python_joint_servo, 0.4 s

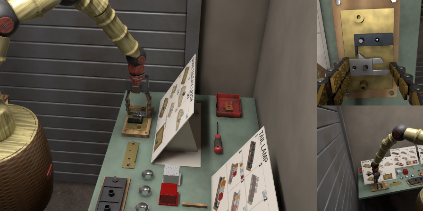R joints -39 31 36 80 0 32 132, 496 378 44, 0 0 -100, -100 6 0, 71. Torso joints 263. Base. Camera 647 -972 1078, -4 80 -59, 100 5 0
arm.servo_j([-0.681, 0.544, 0.636, 1.402, 0.000, 0.551, 2.310])
arm.gripper.move(0.071)
torso.move(0.263)
base.move(0.000, 0.000, 0.000)

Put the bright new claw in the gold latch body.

arm.servo_j([-0.681, 0.541, 0.636, 1.404, 0.000, 0.551, 2.310])
arm.gripper.move(0.086)
